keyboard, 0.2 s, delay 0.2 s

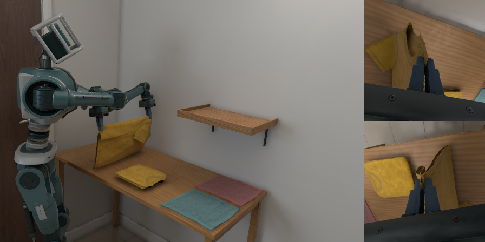R -417 495 1638, 17 98 -13, -81 22 55, 4. L -181 494 2003, 23 97 -5, 81 -22 -54, 4. Base. Camera 754, 2 24 97, 100 -8 0

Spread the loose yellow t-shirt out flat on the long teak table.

R> d3 r13 s1 k1 q2 l2 x2 L> a13 r13 w8 k2 q2 l2 x2
